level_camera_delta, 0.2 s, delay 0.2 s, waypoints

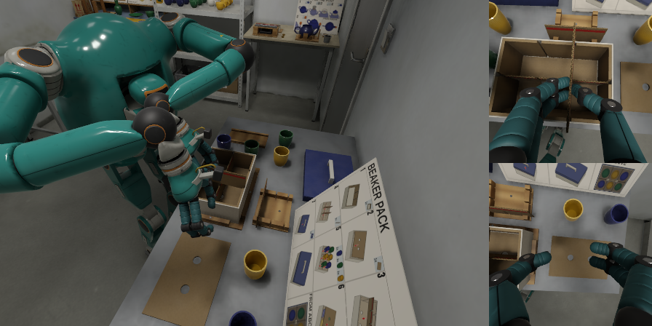R -62 461 325, 36 93 -13, -10 -10 -99, 53, tips 0 -36 133, 12 35 134, -12 35 134. L -83 518 539, 52 85 -8, -21 3 -98, 0, tips 0 8 145, 12 -7 147, -12 -7 146. Base. Camera 645, 2 67 74, 100 -3 0

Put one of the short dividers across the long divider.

R500500500500500500499t500499499i500499499 L496532501501500499500t500491495i500508497m500508497 B500500499
